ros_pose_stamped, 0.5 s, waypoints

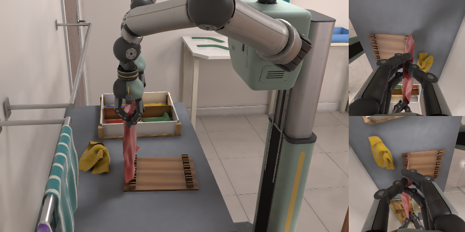R 503 -31 278, 2 11 -99, -100 10 -1, 0, tips 0 -7 145, 23 -4 145, 0 11 149, -23 -4 144. L 522 159 272, -1 -9 -100, 99 -10 0, 0, tips 0 3 145, 23 1 145, 0 -11 149, -23 1 145. Base. Camera 550 1211 800, -14 -89 -44, -99 15 3
right_pose: {position: {x: 0.5027, y: -0.0313, z: 0.2775}, orientation: {x: -0.670, y: 0.740, z: 0.035, w: 0.043}}
right_gripper: {position: 0.0000}
right_thumb: {thumb_x: 0.0000, thumb_y: -0.0067, thumb_z: 0.1453}
right_index: {index_x: 0.0230, index_y: -0.0043, index_z: 0.1449}
right_middle: {middle_x: 0.0000, middle_y: 0.0108, middle_z: 0.1490}
right_ring: {ring_x: -0.0230, ring_y: -0.0044, ring_z: 0.1444}
left_pose: {position: {x: 0.5216, y: 0.1590, z: 0.2724}, orientation: {x: 0.741, y: 0.670, z: -0.036, w: 0.030}}
left_gripper: {position: 0.0000}
left_thumb: {thumb_x: 0.0000, thumb_y: 0.0032, thumb_z: 0.1454}
left_index: {index_x: 0.0230, index_y: 0.0009, index_z: 0.1446}
left_middle: {middle_x: 0.0000, middle_y: -0.0114, middle_z: 0.1490}
left_ring: {ring_x: -0.0230, ring_y: 0.0013, ring_z: 0.1449}
base: {forward: 0.0000, left: 0.0000, turn_left: 0.000}

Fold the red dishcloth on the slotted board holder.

right_pose: {position: {x: 0.5022, y: -0.0308, z: 0.2776}, orientation: {x: -0.670, y: 0.740, z: 0.035, w: 0.043}}
right_thumb: {thumb_x: 0.0000, thumb_y: 0.0033, thumb_z: 0.1405}
right_index: {index_x: 0.0230, index_y: -0.0041, index_z: 0.1450}
right_middle: {middle_x: 0.0000, middle_y: -0.0013, middle_z: 0.1444}
right_ring: {ring_x: -0.0230, ring_y: -0.0040, ring_z: 0.1449}
left_pose: {position: {x: 0.5213, y: 0.1592, z: 0.2724}, orientation: {x: 0.741, y: 0.670, z: -0.036, w: 0.031}}
left_thumb: {thumb_x: 0.0000, thumb_y: -0.0074, thumb_z: 0.1405}
left_index: {index_x: 0.0230, index_y: 0.0010, index_z: 0.1446}
left_middle: {middle_x: 0.0000, middle_y: 0.0004, middle_z: 0.1446}
left_ring: {ring_x: -0.0230, ring_y: 0.0024, ring_z: 0.1449}
base: {forward: 0.0000, left: 0.0001, turn_left: 0.000}
